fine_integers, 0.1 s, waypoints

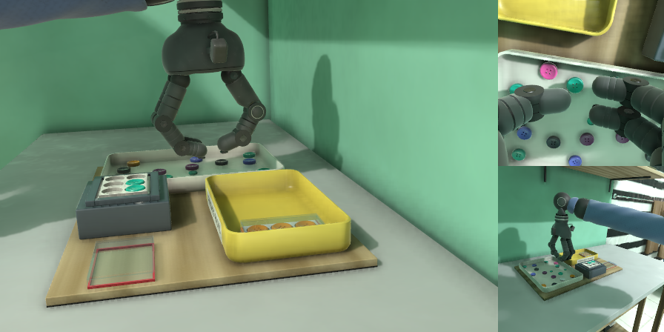R 824 -290 59, 2 -2 -100, -91 41 -2, 18, tips 0 -21 159, 15 19 161, -15 19 160. Base. Camera 410 -862 219, 62 74 -25, 76 -65 -4
82369,-29001,5910,-16994,26330,-360,1781,0,-2101,15882,1517,1944,16057,-1517,1916,16005,0,0,0

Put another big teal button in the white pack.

83289,-28715,5269,-16763,26412,-432,1797,0,-2107,15873,1517,1956,16050,-1517,1927,15998,7,-3,2
